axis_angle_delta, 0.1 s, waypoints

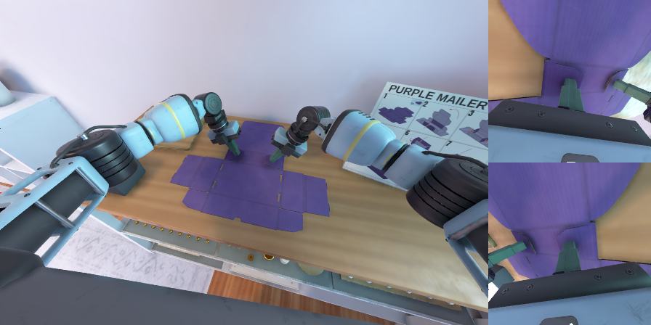R 641 -44 22, 5 43 -90, -9 -90 -43, 0. L 656 102 22, -5 -42 -91, -9 -90 42, 0. Base. Head 8 48. Camera 203 10 472, 66 9 -74, 13 -99 0

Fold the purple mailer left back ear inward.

right position: 0.1 0.3 1.2; rotation: -0.73 0.55 0.41 0.5
left position: 0.2 -0.1 1.2; rotation: 0.95 0.23 0.19 0.5
base: -0.1 0.0 0.0
